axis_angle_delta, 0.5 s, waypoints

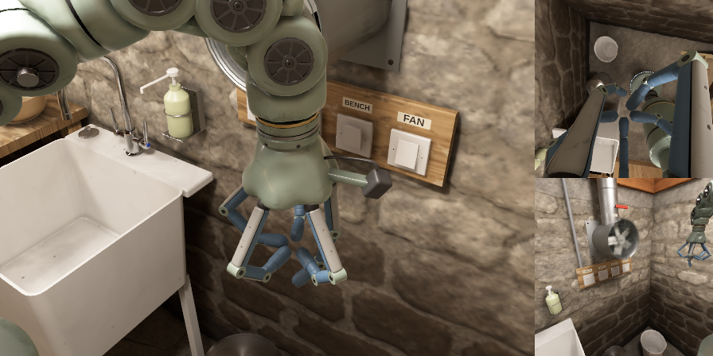R -16 -481 1255, 2 -5 -100, -1 100 -5, 8, tips 0 0 192, 15 -5 133, 9 13 133, -9 13 133, -15 -5 133. Camera -447 -392 1697, 82 -11 -56, -15 -99 -3

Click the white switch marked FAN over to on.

position: 14.6 -9.9 -7.7; rotation: -0.90 -0.42 0.12 29.7; gripper: 0.9; thumb: 0.0 0.0 0.0; index: 0.0 0.0 0.0; middle: 0.0 0.0 0.0; ring: 0.0 0.0 0.0; little: 0.0 0.0 0.0
